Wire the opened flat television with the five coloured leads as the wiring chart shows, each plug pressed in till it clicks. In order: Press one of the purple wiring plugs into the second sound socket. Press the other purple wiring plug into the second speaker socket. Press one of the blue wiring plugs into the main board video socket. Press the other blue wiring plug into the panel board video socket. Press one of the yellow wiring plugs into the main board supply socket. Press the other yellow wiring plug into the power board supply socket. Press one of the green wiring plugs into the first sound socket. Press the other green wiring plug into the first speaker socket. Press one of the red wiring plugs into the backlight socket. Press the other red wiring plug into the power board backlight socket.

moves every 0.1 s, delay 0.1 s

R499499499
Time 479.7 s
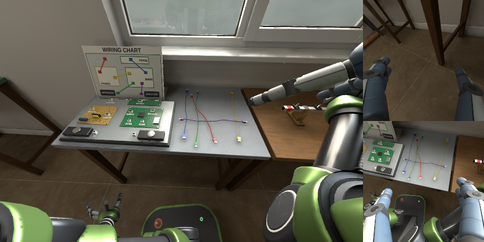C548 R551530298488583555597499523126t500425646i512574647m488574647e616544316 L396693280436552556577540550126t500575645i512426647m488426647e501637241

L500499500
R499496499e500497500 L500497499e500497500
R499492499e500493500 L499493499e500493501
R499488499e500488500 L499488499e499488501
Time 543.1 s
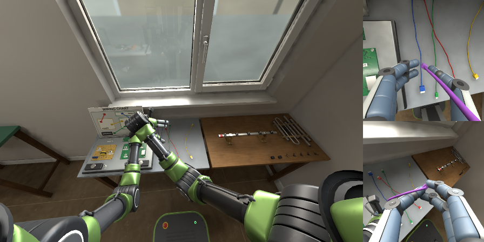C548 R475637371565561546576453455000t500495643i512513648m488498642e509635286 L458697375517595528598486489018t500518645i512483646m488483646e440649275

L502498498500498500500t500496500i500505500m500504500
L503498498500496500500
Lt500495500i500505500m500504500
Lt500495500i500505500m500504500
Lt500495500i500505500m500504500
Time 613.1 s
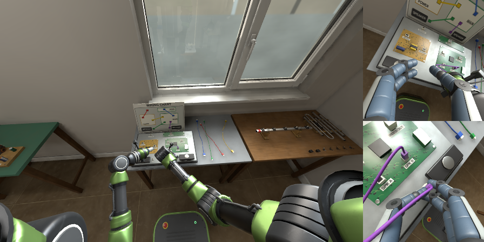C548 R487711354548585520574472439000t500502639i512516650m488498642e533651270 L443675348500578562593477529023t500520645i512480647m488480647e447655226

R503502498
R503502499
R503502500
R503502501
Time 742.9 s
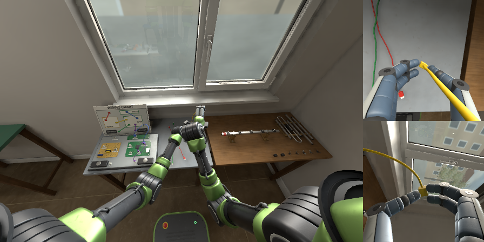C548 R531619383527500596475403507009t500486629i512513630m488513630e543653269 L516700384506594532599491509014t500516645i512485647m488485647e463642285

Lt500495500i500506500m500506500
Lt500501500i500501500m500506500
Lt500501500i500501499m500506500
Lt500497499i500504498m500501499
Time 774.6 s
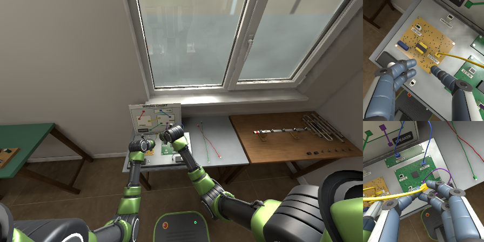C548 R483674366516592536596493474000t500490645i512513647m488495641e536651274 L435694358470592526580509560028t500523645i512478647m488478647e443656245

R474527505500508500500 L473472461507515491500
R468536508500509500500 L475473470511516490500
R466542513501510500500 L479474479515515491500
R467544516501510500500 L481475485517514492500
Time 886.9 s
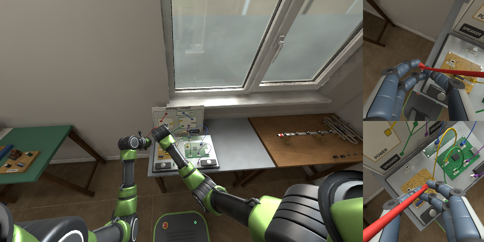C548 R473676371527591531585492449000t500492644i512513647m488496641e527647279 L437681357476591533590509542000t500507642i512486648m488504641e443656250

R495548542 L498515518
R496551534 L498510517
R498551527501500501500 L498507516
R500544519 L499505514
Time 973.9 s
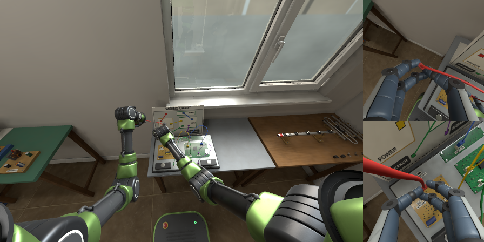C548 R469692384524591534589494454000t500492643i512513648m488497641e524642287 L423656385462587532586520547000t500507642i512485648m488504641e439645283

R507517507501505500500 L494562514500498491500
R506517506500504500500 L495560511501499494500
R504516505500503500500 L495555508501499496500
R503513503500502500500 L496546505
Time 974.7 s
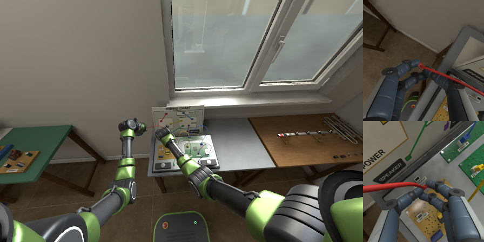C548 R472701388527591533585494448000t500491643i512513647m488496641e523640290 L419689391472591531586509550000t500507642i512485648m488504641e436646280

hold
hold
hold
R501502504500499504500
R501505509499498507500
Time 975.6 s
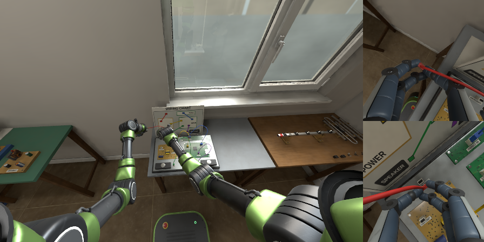C548 R472704392519593532587499450000t500491643i512513647m488496641e524639293 L419690391472591531586509550000t500507642i512485648m488504641e436646280

R501508505
R503506503
R502503502i500466479
R501502502
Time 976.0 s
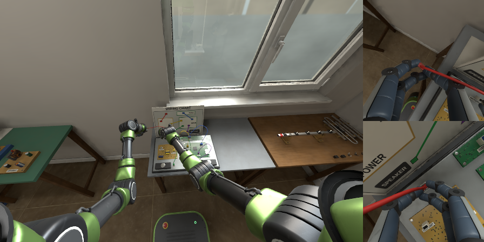C548 R472707394515594531588502452000t500491643i512513647m488496641e524637296 L419690391472591531586509550000t500507642i512485648m488504641e436646280

R499501501
R498501500
R498501498
R498500496
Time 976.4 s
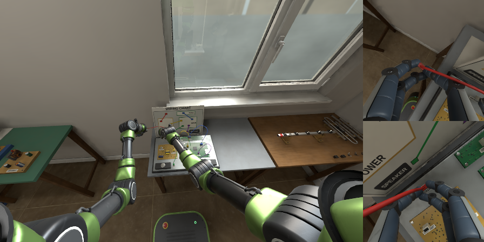C548 R472708395515594531588502452000t500491643i512512647m488496641e523636297 L419690391472591531586509550000t500507642i512485648m488504641e436646280

R500500495
R502500495
R504500496
R505500497
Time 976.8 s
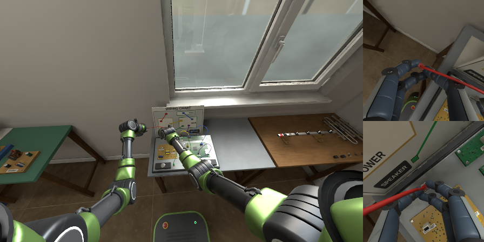C548 R471708394515594532588502452000t500491643i512512647m488496641e524637296 L419690391472591531586509550000t500507642i512485648m488504641e436646280

R505501500
R504501501
R502501503
R501502503
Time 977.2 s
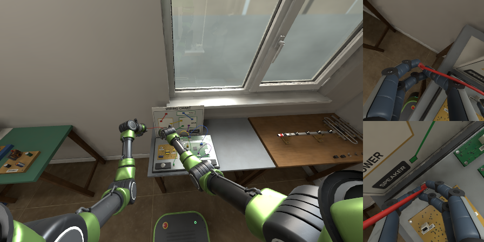C548 R472708394515594532588503452000t500491644i512512647m488496641e524637296 L419690391472591531586509550000t500507642i512485648m488504641e436646280

R500502502
R499502500
R498503498
R498503497
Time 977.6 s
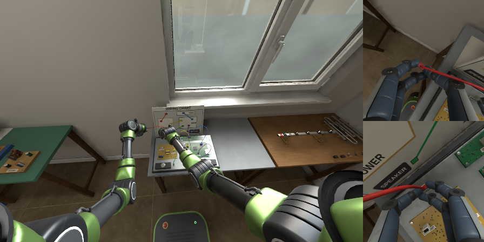C548 R472708395515594532588502452000t500491644i512512647m488496641e523636297 L419690391472591531586509550000t500507642i512485648m488504641e436646281

R499503496
R501503495
R503503496
R504503497
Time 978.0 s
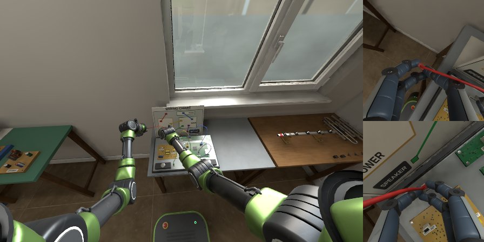C548 R471708395515594532588502452000t500491644i512512647m488496641e523636297 L419690391472591531586509550000t500507642i512485648m488504641e436646280

R503503499
R503504500
R502504499
Rt500521490i500466479m500490494
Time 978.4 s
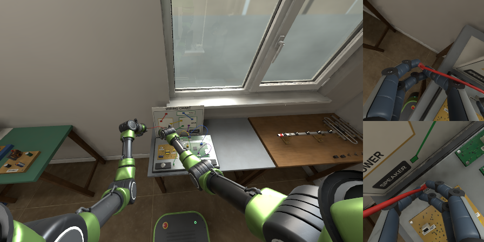C548 R472709395515594532588503452000t500491644i512512647m488496641e523636297 L419690392472591531586509550000t500507642i512485648m488504641e436646281

hold
hold
R502505498
R502506498
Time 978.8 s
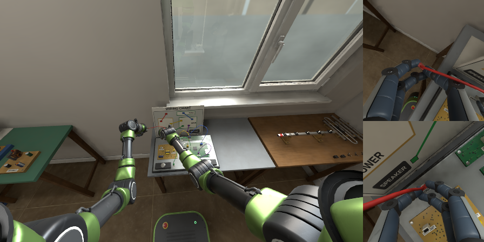C548 R471709395515594532588503452000t500491644i512512646m488495641e523636297 L419690392472591531586509550000t500507642i512485648m488504641e436646281

R502508497
hold
R503508497
hold
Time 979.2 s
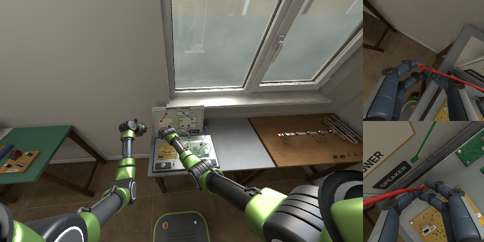C548 R471709395515593532588503452000t500490644i512511646m488495641e523636297 L419690392472591531586509550000t500507642i512485648m488504641e436646281

hold
hold
R504507497500500504500
R504507497501500508500
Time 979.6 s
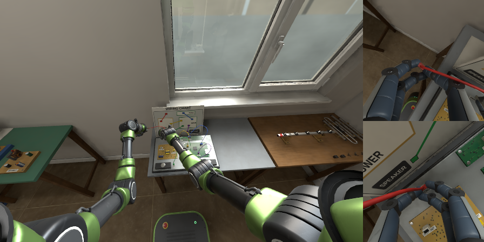C548 R471709395515593533588503452000t500490644i512511646m488495641e523636297 L419690392472591531586509550000t500507642i512485648m488504641e436646281

R505507497501500508500
R504508497
R503509497
R503510497
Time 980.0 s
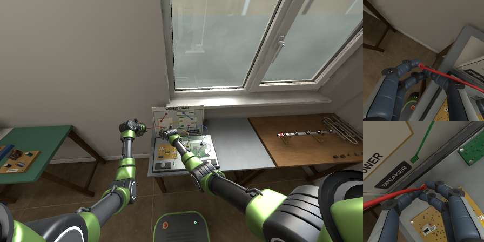C548 R472709395508594534587510452000t500490644i512511646m488495641e526638295 L419690392472591531586509550000t500507642i512485648m488504641e436646281

hold
hold
hold
hold
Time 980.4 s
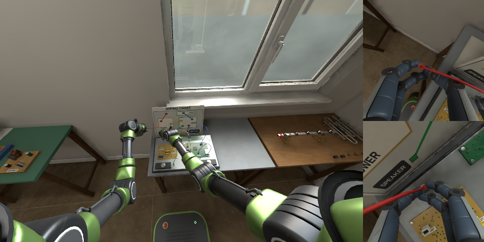C548 R472710395507594534587511452000t500490644i512511646m488495641e526639295 L419690392472591531586509550000t500507642i512485648m488504641e436646281

R502504497t500520490i500472484m500492494
R502502498t500509497i500485494m500496498
R502500498t500499500i500500501m500501500
R502498498t500499500i500501500m500502500
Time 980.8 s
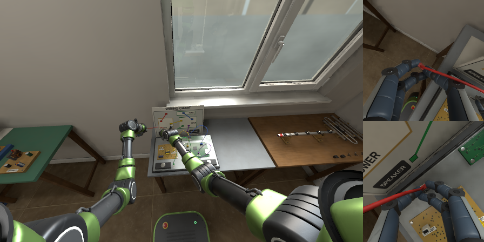C548 R472710395508594534587510452000t500489645i512512647m488496641e526639295 L419690392472591531586509550000t500507642i512485648m488504641e436646281

Rt500498500i500503500m500503500
Rt500497500i500504499m500504500
Rt500490500i500510500m500517503
Rt500488500i500508500m500520504
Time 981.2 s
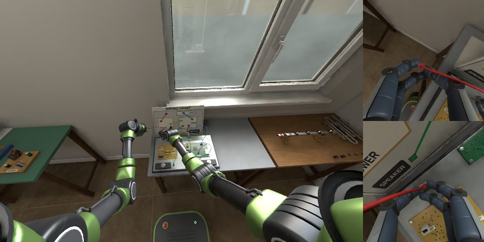C548 R472710394508594533587510452009t500483645i512517646m488502642e526639294 L419690391472591531586509550000t500507642i512485648m488504641e436646280

Rt500492500i500505500m500517504
Rt500498500i500501500m500511502
Rm500506501
Rm500503501
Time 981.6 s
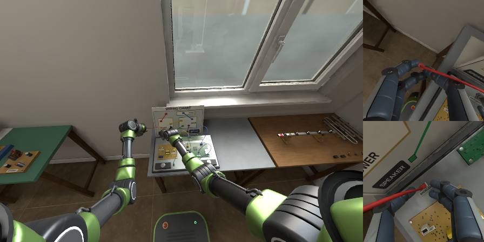C548 R472710394508594533587510452027t500476645i512522646m488520646e526639294 L419690391472591531586509550000t500507642i512485648m488504641e436646280

R501498498t500501501m500502501
R501492493
R502485486
R503477474
R504473464
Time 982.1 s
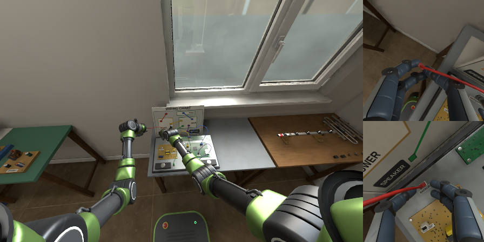C548 R472708393508594533587510452027t500477646i512522646m488521647e527640292 L419690391472591531586509550000t500507642i512485648m488504641e436646280

R505465461
R506459465
R506458474
R505463482
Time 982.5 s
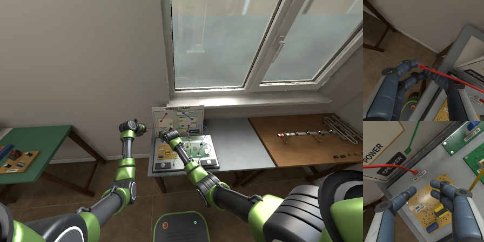C548 R474697381507594534587510452027t500477646i512522646m488521647e532648280 L419690391472591531586509550000t500507642i512485648m488504641e436646280

R503475489
R502486495
hold
R501497499
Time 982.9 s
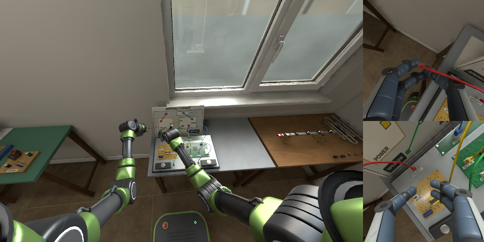C548 R474689378507594534587510452027t500477646i512522646m488521647e533648279 L419690391472591531586509550000t500507642i512485648m488504641e436646280

hold
hold
R504488494499500500500
R508477489
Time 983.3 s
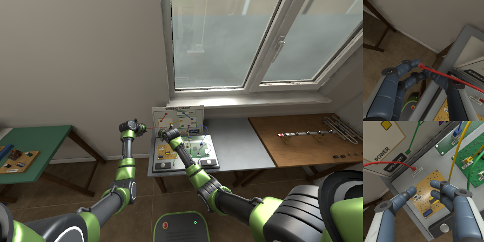C548 R474689378508594533587510452027t500477646i512522646m488521647e533648279 L419690391472591531586509550000t500507642i512485648m488504641e436646280

R514462481
R521452475501500501500
R529448470505498502500
R537451466508495502500
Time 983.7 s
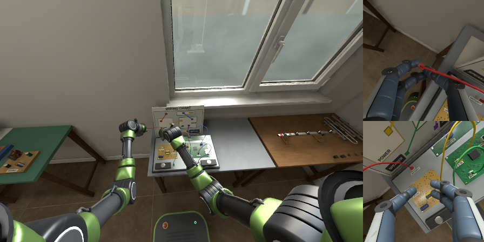C548 R478680373507594533587510452027t500477646i512522646m488521647e535650276 L419690391472591531586509550000t500507642i512485648m488504641e436646280

R545460462510492502500
R552470458511490500500 L502499498
R556480455511489499500 L507498492500499501500
R557488453510488498500 L515497484501498501500
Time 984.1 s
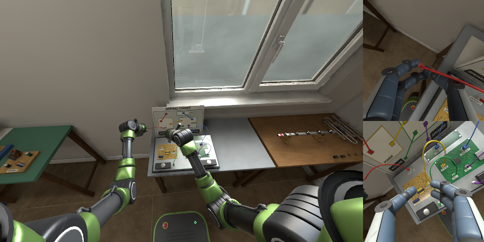C548 R492665361502590543590517461027t500477646i512522646m488521647e547655260 L419690391472591531586509550000t500507642i512485648m488504641e436647280

R558493453509489498500 L525497473501497501500
R559496454508489498500 L534498465501496500500
R559497453508491499500 L540499461501496500500
R557498453507491499500 L544502460500496500500
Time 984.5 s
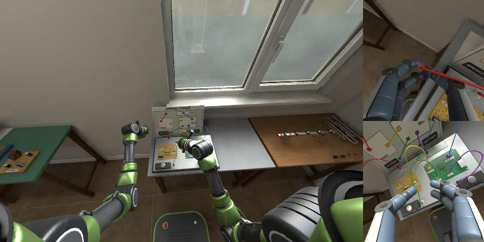C548 R510663348497585552595519474027t500477646i512522646m488521647e557656239 L427689384471590531584509553000t500507642i512485648m488504641e440651271

R552499453507493500500 L545507463499496500500
R546499456507494501500 L547512467497495500500
R537500461506497502500 L549516473498494499500
R528500468505498502500 L551519479498494499500
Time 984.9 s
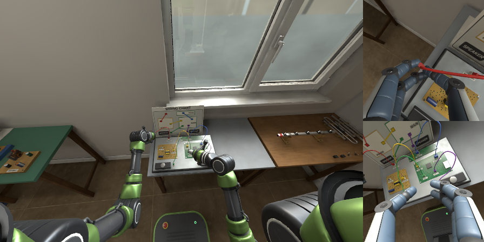C548 R526663334492581558596521483027t500477646i512522646m488521647e557651216 L441692373469591528582510557000t500507642i512485648m488504641e444654261

R517500478 L550520485500495499500
L547520489
L539518492501498500500
L530516493
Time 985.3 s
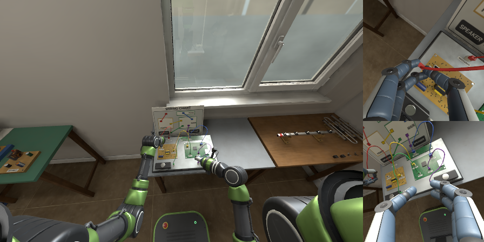C548 R531663328491579561596523485027t500477646i512522646m488521647e554648209 L454697369468591526579510561000t500507642i512485648m488504641e446655259

L519511495
hold
hold
hold
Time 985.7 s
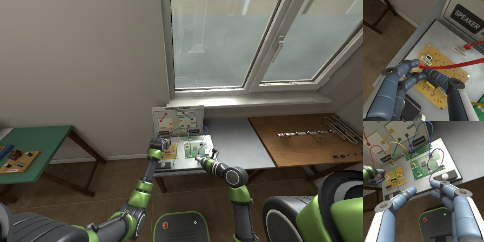C548 R531663328491579561596523485027t500477646i512522646m488521647e554648208 L462701367468591526578510562000t500507642i512485648m488504641e448655257

hold
L500499499500499500500
hold
L500501502
L498504507499499500500
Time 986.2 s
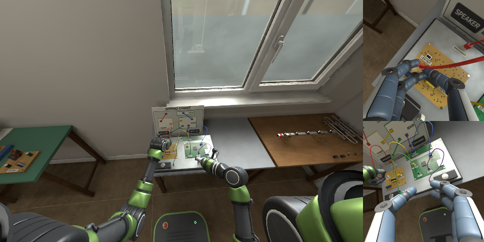C548 R531663328491579561596523485027t500477646i512522646m488521647e554648208 L462701367468591526578510562000t500507642i512485648m488504641e448655257

L497508513
L496510517498498500500
L497512517
L498512513
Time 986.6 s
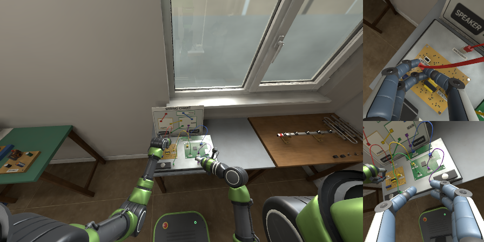C548 R531663328491579561596523485027t500477646i512522646m488521647e554648209 L461704370467591525577510563000t500507642i512485648m488504641e448654261

L499510508
L501507503
L501504502
L501503502
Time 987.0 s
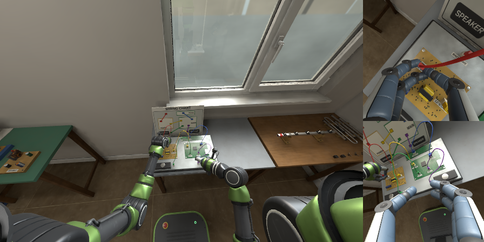C548 R531663327491579561596523485027t500477646i512522646m488521647e554648208 L461707374467591523576511564000t500507642i512485648m488504641e449653265

L499502502
L498501501
L497501499
L497501497
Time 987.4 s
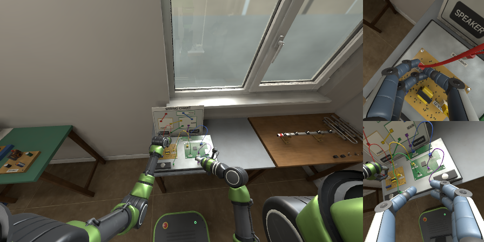C548 R531663327491579561596523485027t500477646i512522646m488521647e554648208 L461708375467591524576511564000t500507642i512485648m488504641e449653266

L498501496
L499500495
L501500496
L503500497
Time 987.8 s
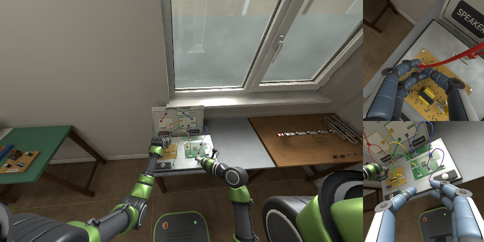C548 R531663327491579561596523485027t500477646i512522646m488521647e554648208 L460709374467591524576511564000t500507642i512485648m488504641e449653265

L504501499
L504501501
L502501503
L500500503
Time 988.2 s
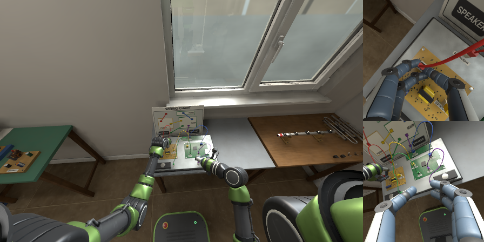C548 R531663328491579561596523485027t500477646i512522646m488521647e554648208 L461709374467591524576511564000t500507642i512485648m488504641e449653265

L498501503
L497501501
L496501499
L496501497
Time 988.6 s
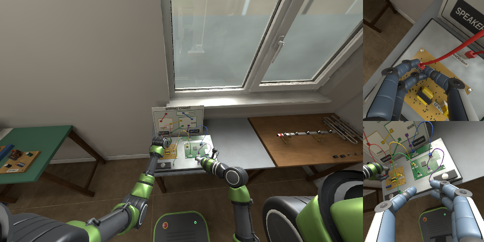C548 R531663328491579561596523485027t500477646i512522646m488521647e554648208 L461709375467591524576511564000t500506642i512485648m488504641e449653266

L497501496
L499502496
L500502496
L502502497
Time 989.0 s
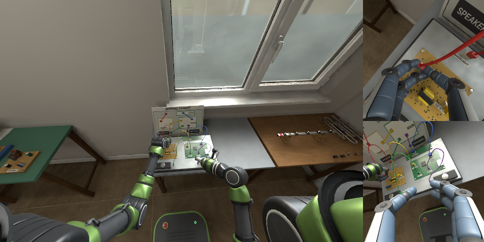C548 R531663328491579561596523485027t500477646i512522646m488521647e554648208 L460709374467591524576511564000t500506642i512485648m488504641e449653265

L502503498
L502503500
L501503500
hold
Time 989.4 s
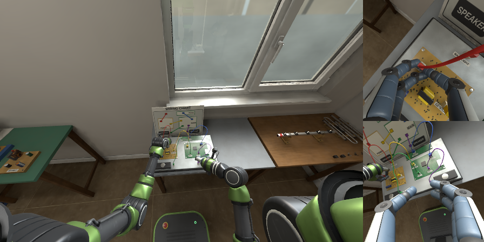C548 R531663328491579561596523485027t500477646i512522646m488521647e554648209 L461710374467591524576511564000t500506642i512485648m488504641e449653265

L500502499
hold
hold
Li500530484
